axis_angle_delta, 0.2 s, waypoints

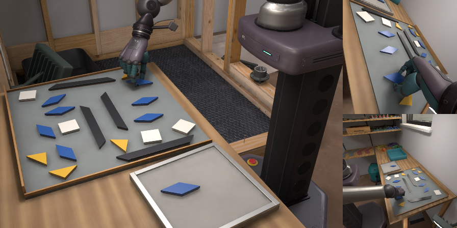R 438 -195 28, 0 0 -100, 76 65 0, 18, tips 15 23 124, 15 70 125, 7 43 68, -10 41 61, -21 40 55. Base. Camera 794 858 650, -34 -75 -57, -91 41 0

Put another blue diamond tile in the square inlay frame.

position: 0.1 0.9 2.4; rotation: 0.08 0.05 -1.00 0.8; gripper: 0.3; thumb: 0.0 0.3 -0.1; index: 0.0 -0.3 0.0; middle: 0.0 0.1 -0.1; ring: 0.0 0.1 -0.2; little: 0.0 0.0 0.0
base: 0.0 0.0 0.0
